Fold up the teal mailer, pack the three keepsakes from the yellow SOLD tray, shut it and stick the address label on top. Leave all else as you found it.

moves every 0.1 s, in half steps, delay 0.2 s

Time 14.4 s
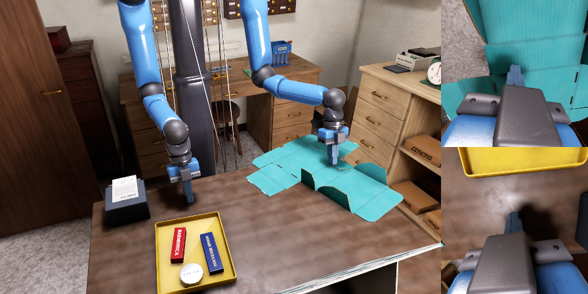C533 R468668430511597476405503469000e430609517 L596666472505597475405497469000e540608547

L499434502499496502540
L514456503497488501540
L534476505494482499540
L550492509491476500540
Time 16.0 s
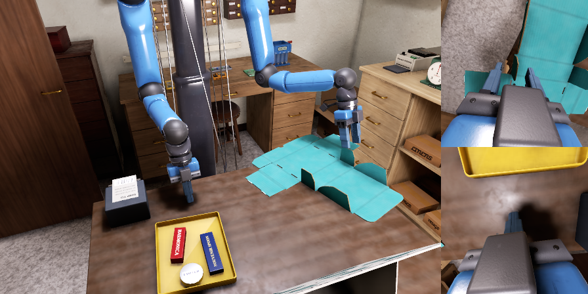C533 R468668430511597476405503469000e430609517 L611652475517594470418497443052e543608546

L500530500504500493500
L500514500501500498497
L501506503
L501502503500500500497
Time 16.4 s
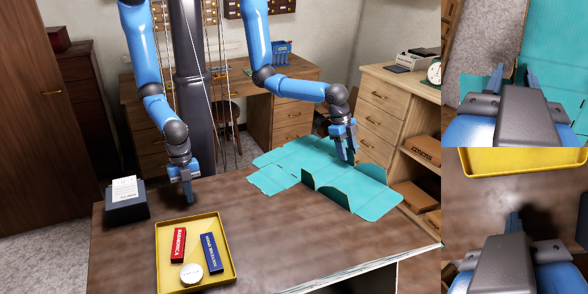C533 R468668430511597476405503469000e430609517 L610662474526594477418509443046e540608546

hold
L498498499500500500497
hold
L500498500500500500497
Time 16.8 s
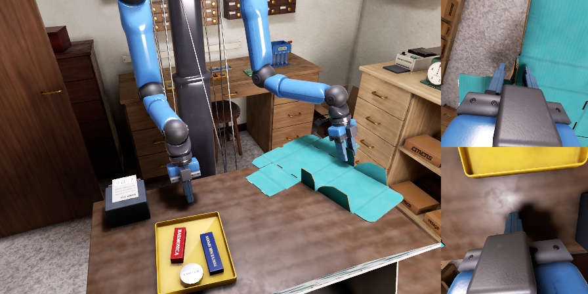C533 R468668430511597476405503469000e430609517 L610663474526594477418509443040e540608547

hold
L502500501500500500497
L500500500
L500500500500500500497
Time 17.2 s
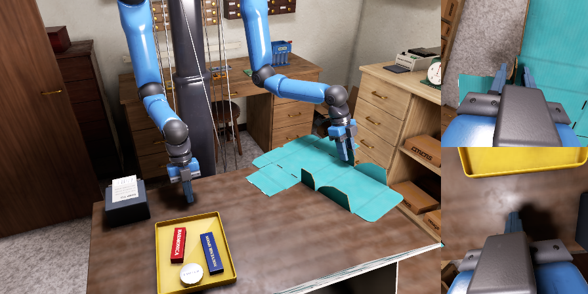C533 R468668430511597476405503469000e430609517 L610663474526594477418509443034e540608547

hold
L500498500500500500497
hold
L500500500500500500497
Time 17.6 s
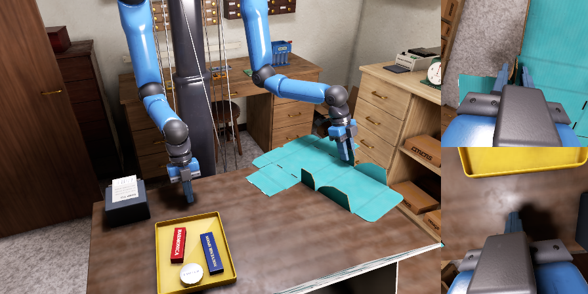C533 R468668430511597476405503469000e430609517 L610663474526594477418509443028e540608547

hold
L500500500500500500497
hold
L500498500500500500497
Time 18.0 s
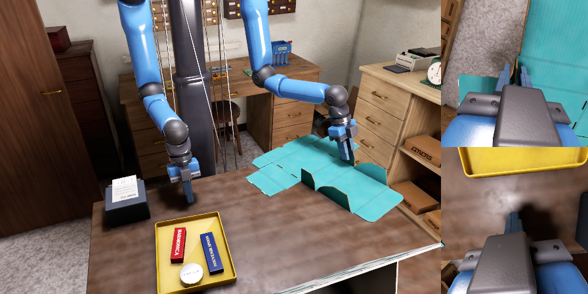C533 R468668430511597476405503469000e430609517 L610663474526594477418509444022e540608546

hold
L500500500500500500497
hold
L500500500500500500497
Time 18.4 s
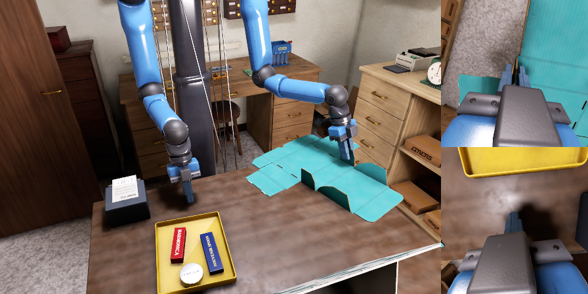C533 R468668430511597476405503469000e430609517 L610663474526594477418509444016e540608546

hold
L499498502500500500497
hold
L498500499499500502500
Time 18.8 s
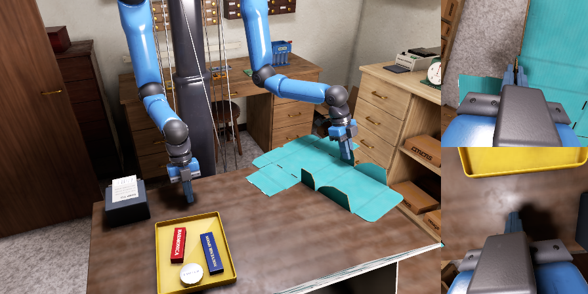C533 R468668430511597476405503469000e430609517 L610663474526594477418509444009e540608546

L496498495491502513500
L493496492482502525500
L483498484479504530500
L473500479478506532500
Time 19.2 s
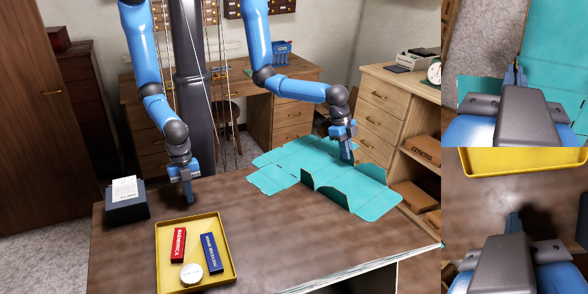C533 R468668430511597476405503469000e430609517 L610663474522594474417504444007e541608546

L467502473481508531500
L465500468481508531500
L462502466480508533500
L462504468481508531500
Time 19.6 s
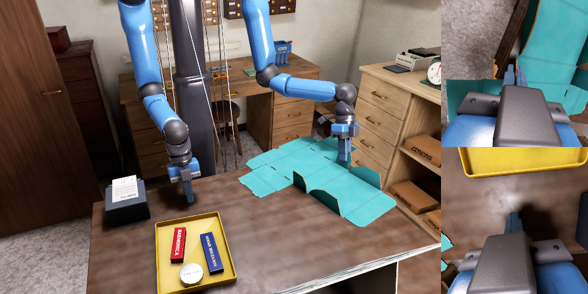C533 R468668430511597476405503469000e430609517 L604663469499591459418476449007e545607545

L462502468481508531500
L462504466482508533500
L462504466482508533500
L462504466485508528500
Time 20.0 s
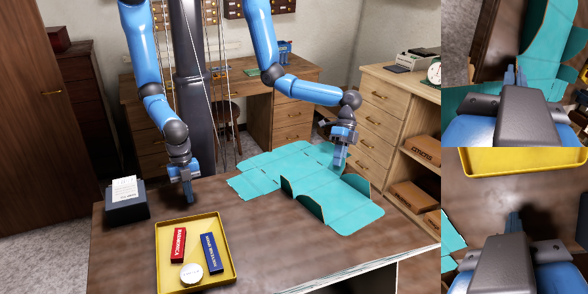C533 R468668430511597476405503469000e430609517 L596664462474581447424449459007e549606542

L456500463498508504500
L451494460510508478500
L446494462515508467500
L447492460514508466500
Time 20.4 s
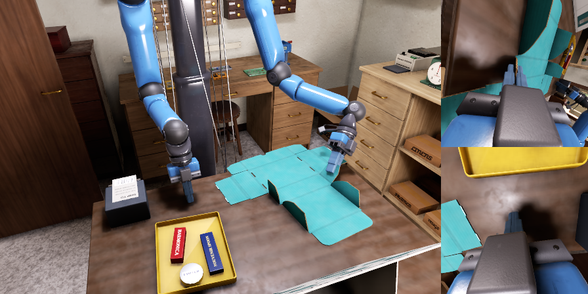C533 R468668430511597476405503469000e430609517 L588665455457570442433433469007e553604538

L448494461514508466500
L452496463512508465500
L456496467512506465500
L462496473512506465500
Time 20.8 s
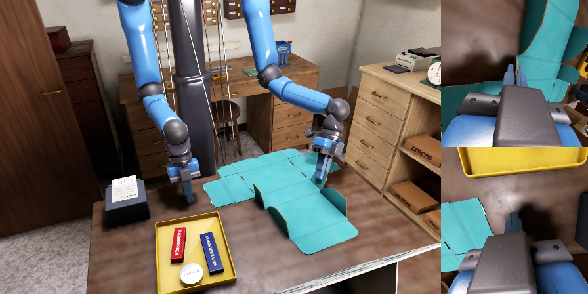C533 R468668430511597476405503469000e430609517 L575663445475586454415458467007e544605537

L467498478511504467500
L473498483510502469521
L485498490506502480500
hold
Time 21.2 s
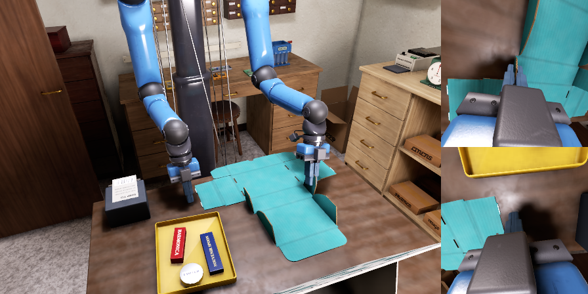C533 R468668430511597476405503469000e430609517 L566663438498593463406485469007e538606534

L502500501500500500500
hold
hold
L498500508
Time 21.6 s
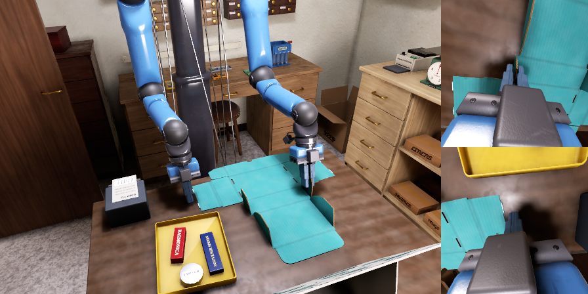C533 R468668430511597476405503469000e430609517 L564662437506594466405495469018e537605533

L487496545503500499500
L478490583504500500497
L486488594504500500500
L503490588505500498500
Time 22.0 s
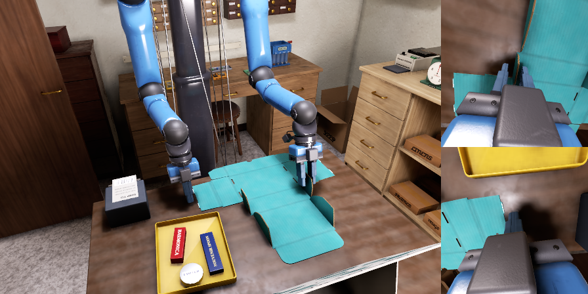C533 R468668430511597476405503469000e430609517 L563662441506594467405495469028e536607537

L538496564504500500500
L573502542504500500497
L587504533506500501500
L585504532504500502497
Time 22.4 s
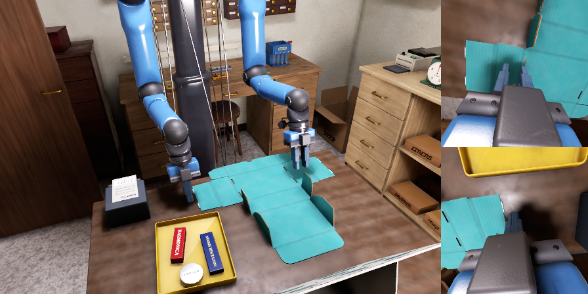C533 R468667430511596476405503469000e430609517 L565660460506595469405496469025e532609551

L584502534504500502500
L581502535504500500497
L569504528
L550510520503500499497
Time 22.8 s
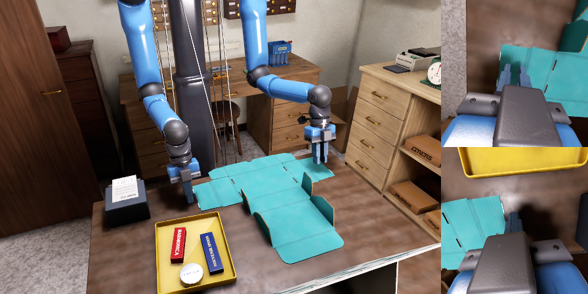C533 R468668430511597476405503469000e430609517 L582661466505596472405496469019e536609549

L528526511
L507538504503500499497
L498526499
L498508499500500500497
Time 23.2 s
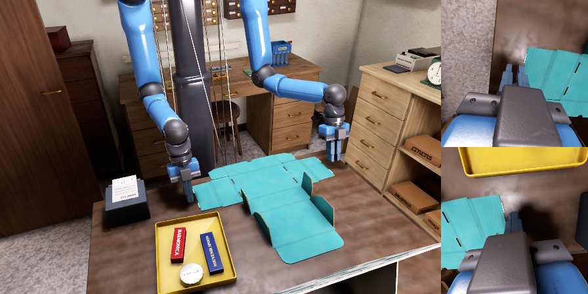C533 R468668430511596476405503469000e430609517 L596664472504596474405496469013e540608546

hold
L499498502500500500497
R502500501 L500500500
R507508504500500504500 L495508497500500496500
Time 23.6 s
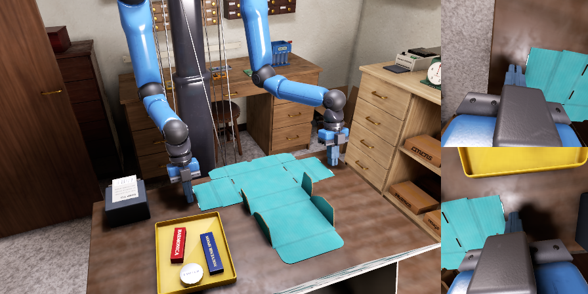C533 R468668430511597476405503469000e430609517 L596668472504597475405496469003e540608546

R513514505499500506500 L487514495502500492500
R518510505498500504500 L480510494
R519502508 L478502495
R515488506501500498500 L484490496498500504500
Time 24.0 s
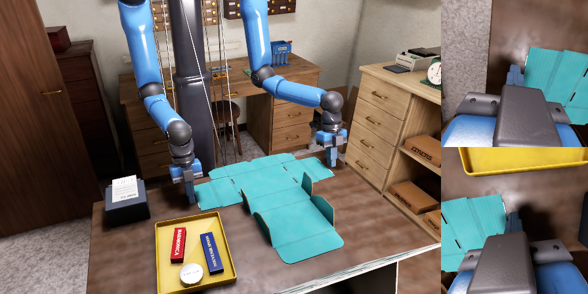C533 R470669430508597476405501469000e430609517 L595669471508597475405500469000e539608547

R508470502502500496500 L493472496
R511452501 L489452494499500506500
R518440505501500494500 L480440494499500506500
R530430512 L469430490499500506500
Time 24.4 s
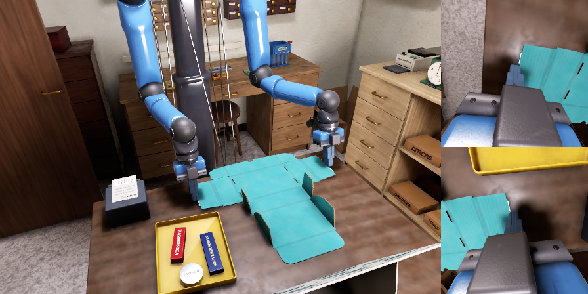C533 R472667431508597476405500469000e430609517 L592668470508597475405500469000e538608548

R540428515503500495500 L459430487499500506500
R544438515503498495500 L456440485496500507500
R539458512501500494500 L462460486
R509492500 L492492498500500504500
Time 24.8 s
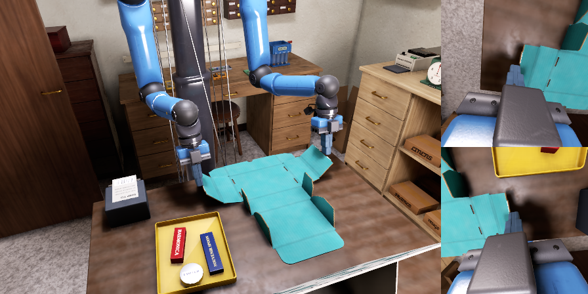C533 R478652433511597477405504470000e432609515 L586652469504597475405496469000e537608547

R475522491501500498500 L525520509
R459534487 L541534513
R457540486 L543540514
R457560486 L543558514
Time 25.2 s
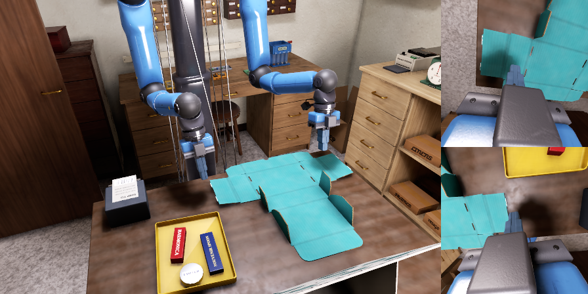C533 R480649434514596477405506469000e432609515 L584650468501596474405493469000e537608547

R461578488 L538576514
R480570494 L519570508
R502548501500500500500 L498550499
R513522505501500494500 L487522495498500504500
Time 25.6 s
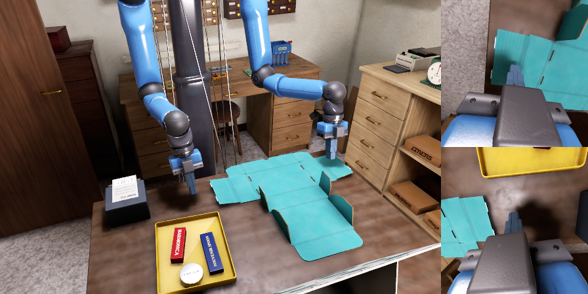C533 R472660431514596478405507469000e430609517 L593660471501596474405493469000e540608546

R517498507503500490500 L480500496496500512500
R521470507504500488500 L476476494495500513500
R528444508505500487500 L472448489495500513500
R541428513505500487500 L458430484495500513500
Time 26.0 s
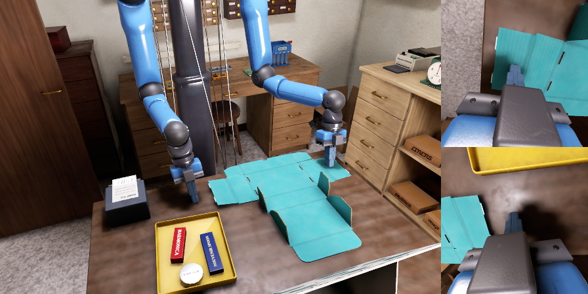C533 R473669432518596479405511469000e430609517 L592668470497596472406489469000e540608546

R556424519505500487500 L443422483495500513500
R567430523505500487500 L432428479497500514500
R577440526505500487500 L422440476497502514500
R587456529505500487500 L413458471495502513500
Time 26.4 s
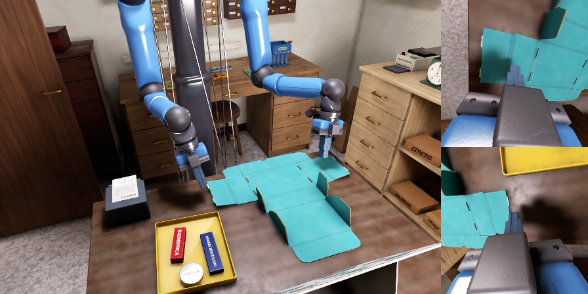C533 R482654434527594482407521470000e431609516 L583654467488594469407478470000e539608547

R590472530505500487500 L410474470495500513500
R587492529505498487500 L413490471497500514500
R570502522502500488500 L430502478496500512500
R504492502491504495500 L496492498489496499500
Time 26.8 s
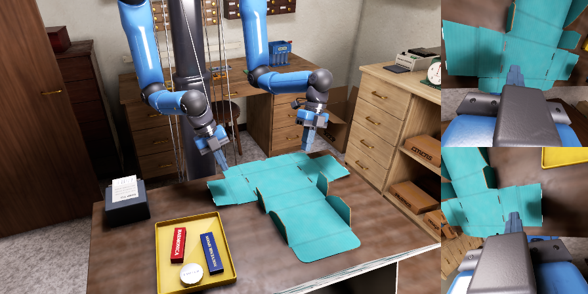C533 R500644441536592485409531471000e434609513 L564644461479592466410469471000e536609548

R432476479479506505500 L566476522486494483500
R402474472474506511500 L595472535485494476500
R398482475474506515500 L595480540487494473500
R405492494480504516500 L579492552493496476500
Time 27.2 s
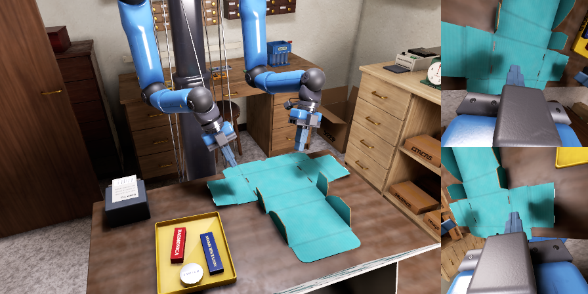C533 R505643442540590481410533471000e432609516 L560643460479590461410466471000e533609551

R418502522487502516500 L553502567500498479500
R438510555498500517500 L517510582509500484500
R456516581504498518500 L486516593515502490500
R470528581508498515500 L474526582517502493500
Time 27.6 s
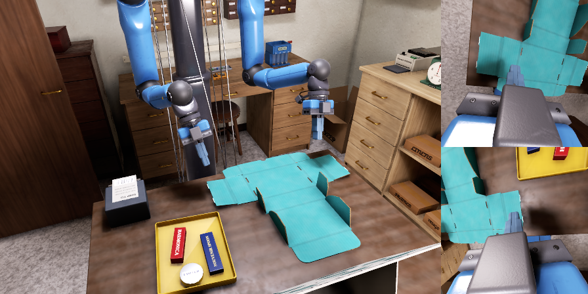C533 R482639440528589464406517470000e425609527 L579640472498589454406482470000e530609557

R483542566512498511500 L473540563515500497500
R500562538513498509500 L478562532516500500500
R512580516515500510500 L483582507518502501500
R518596505516500513500 L483596493519502499500
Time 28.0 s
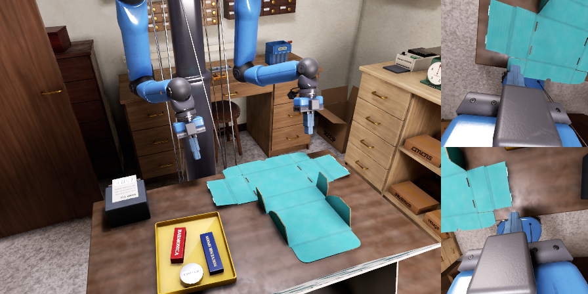C533 R475646457518593469405509469000e416608537 L575646490503593464405491469000e521608568

R519596503514498512500 L486596492519500499500
R509560505510498507500 L490560497512500499500
L495516502
R498498504 L498498504500500500500
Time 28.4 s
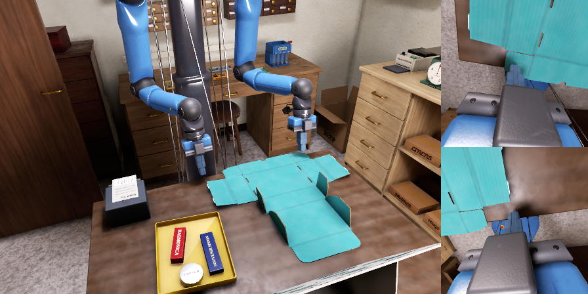C533 R478666459510597480405503469000e419609532 L571666490503597478405496469000e522609568

hold
hold
hold
hold
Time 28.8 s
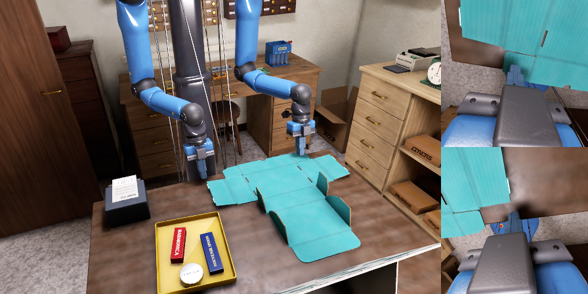C533 R478668460509598481405503469000e420609531 L570668490503598479405496469000e523609567

L501500498
hold
hold
hold
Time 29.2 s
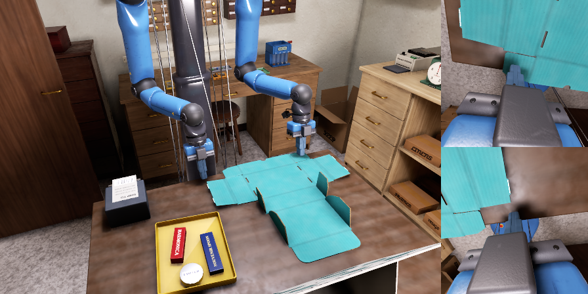C533 R478668460509598481405503469000e420609531 L571668490503598479405496469000e523609567

hold
R496476486498502499500 L514476494
R492456468 L529456488
R495468445497502496500 L543466483498502499500
